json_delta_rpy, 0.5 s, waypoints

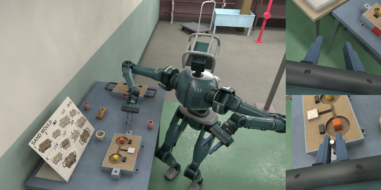R 502 -203 134, 72 36 -59, 45 -89 -1, 11. L 464 314 236, 76 -32 -57, -39 -92 0, 42. Base. Camera 1255 572 1067, -63 -54 -56, -65 76 1

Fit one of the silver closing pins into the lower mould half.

{"right": {"position": {"x": 1.5, "y": 11.3, "z": -3.0}, "grip": 0.00}, "left": {"position": {"x": 0.1, "y": -0.3, "z": -0.4}, "rotation": {"roll": 0.0, "pitch": -0.1, "yaw": -0.2}}, "base": {"forward": -0.4, "left": 0.2, "turn_left": 0.0}}
